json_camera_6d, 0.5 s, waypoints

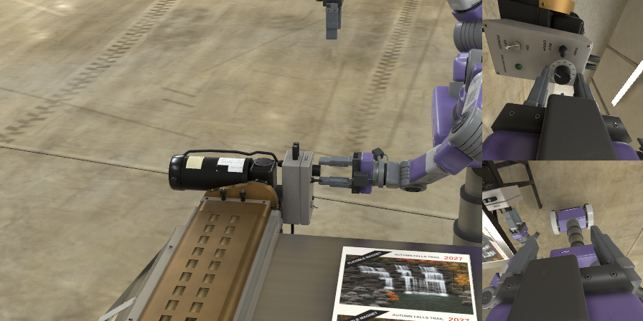R 246 -349 2098, 4 91 41, 20 -41 89, 94. L 210 27 2004, -98 -5 20, -4 -91 -42, 44. Camera 1864, -4 -91 -42
{"right": {"position": [0.246, -0.349, 2.098], "rotation": [-0.979, -0.050, 0.197, 0.200, -0.413, 0.888], "gripper": 0.094}, "left": {"position": [0.210, 0.027, 2.004], "rotation": [-0.200, 0.414, -0.888, -0.035, -0.909, -0.416], "gripper": 0.044}}

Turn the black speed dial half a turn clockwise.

{"right": {"position": [0.246, -0.350, 2.097], "rotation": [-0.979, -0.050, 0.197, 0.200, -0.413, 0.888], "gripper": 0.094}, "left": {"position": [0.198, 0.026, 2.006], "rotation": [-0.206, 0.410, -0.888, -0.040, -0.911, -0.411], "gripper": 0.018}}
